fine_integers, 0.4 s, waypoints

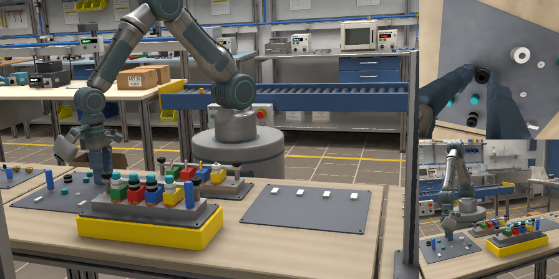R 420 -366 17, -1 1 -100, 99 -15 -1, 31. Base. Camera 1765 273 496, -95 -20 -25, -19 98 -6
41980,-36627,1699,-23812,-20373,15,3078,0,0,0

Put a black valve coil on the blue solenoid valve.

41983,-36653,1649,-23800,-20363,17,1764,-7,2,0
